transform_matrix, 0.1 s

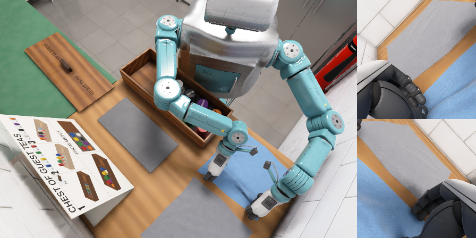R 573 77 15, 0 0 -100, 91 -41 0, 42, tips 15 20 124, 21 77 126, 4 75 126. L 665 243 13, 0 0 -100, -88 47 0, 4, tips 16 -39 122, 21 -56 124, 4 -60 124. Base. Camera 775 -49 844, -43 -8 -90, -25 97 3
right matrix: 0.405 0.914 0.000 0.573 0.914 -0.405 0.002 0.077 0.002 0.000 -1.000 0.015; gripper: 0.042; thumb: 0.015 0.020 0.124; index: 0.021 0.077 0.126; middle: 0.004 0.075 0.126
left matrix: -0.473 -0.881 0.002 0.665 -0.881 0.473 -0.001 0.243 -0.001 -0.002 -1.000 0.013; gripper: 0.004; thumb: 0.016 -0.039 0.122; index: 0.021 -0.056 0.124; middle: 0.004 -0.060 0.124
base: 0.000 0.000 0.000

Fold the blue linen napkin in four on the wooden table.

right matrix: 0.406 0.914 -0.006 0.573 0.914 -0.406 0.002 0.077 0.000 -0.006 -1.000 0.013; gripper: 0.040; index: 0.022 0.075 0.125; middle: 0.004 0.074 0.126
left matrix: -0.473 -0.881 0.001 0.665 -0.881 0.473 0.000 0.243 0.000 -0.001 -1.000 0.012; gripper: 0.010; thumb: 0.016 -0.035 0.123; index: 0.021 -0.059 0.125; middle: 0.004 -0.061 0.124
